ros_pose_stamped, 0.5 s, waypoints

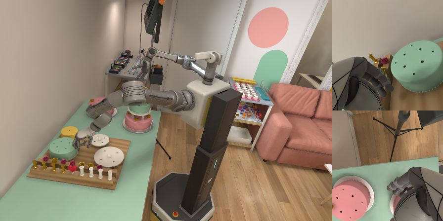R 703 72 340, 7 91 -41, -3 -41 -91, 104, tips 9 -10 133, 25 112 135, 6 113 135, -11 113 131. L 348 718 119, 2 4 -100, -36 -93 -4, 38, tips 14 -23 134, 26 -78 136, 7 -78 135, -11 -43 71. Base. Camera -629 1175 1027, 56 -66 -50, -70 -70 15
right_pose: {position: {x: 0.7027, y: 0.0724, z: 0.3401}, orientation: {x: -0.839, y: 0.030, z: -0.020, w: 0.543}}
right_gripper: {position: 0.1037}
right_thumb: {thumb_x: 0.0088, thumb_y: -0.0100, thumb_z: 0.1331}
right_index: {index_x: 0.0249, index_y: 0.1123, index_z: 0.1349}
right_middle: {middle_x: 0.0065, middle_y: 0.1127, middle_z: 0.1353}
right_ring: {ring_x: -0.0114, ring_y: 0.1131, ring_z: 0.1313}
left_pose: {position: {x: 0.3482, y: 0.7179, z: 0.1195}, orientation: {x: -0.982, y: 0.186, z: -0.007, w: 0.020}}
left_gripper: {position: 0.0383}
left_thumb: {thumb_x: 0.0141, thumb_y: -0.0234, thumb_z: 0.1341}
left_index: {index_x: 0.0260, index_y: -0.0780, index_z: 0.1355}
left_middle: {middle_x: 0.0070, middle_y: -0.0777, middle_z: 0.1353}
left_ring: {ring_x: -0.0109, ring_y: -0.0431, ring_z: 0.0714}
base: {forward: 0.0000, left: 0.0000, turn_left: 0.000}

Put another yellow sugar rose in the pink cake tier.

right_pose: {position: {x: 0.7026, y: 0.0725, z: 0.3402}, orientation: {x: -0.839, y: 0.031, z: -0.020, w: 0.542}}
right_thumb: {thumb_x: 0.0088, thumb_y: -0.0099, thumb_z: 0.1331}
right_index: {index_x: 0.0249, index_y: 0.1122, index_z: 0.1349}
right_ring: {ring_x: -0.0114, ring_y: 0.1130, ring_z: 0.1314}
left_pose: {position: {x: 0.2762, y: 0.7650, z: 0.1043}, orientation: {x: -0.991, y: 0.131, z: -0.001, w: 0.019}}
left_gripper: {position: 0.0381}
left_thumb: {thumb_x: 0.0144, thumb_y: -0.0234, thumb_z: 0.1341}
left_middle: {middle_x: 0.0069, middle_y: -0.0778, middle_z: 0.1353}
left_ring: {ring_x: -0.0110, ring_y: -0.0431, ring_z: 0.0715}
base: {forward: 0.0000, left: -0.0002, turn_left: 0.000}
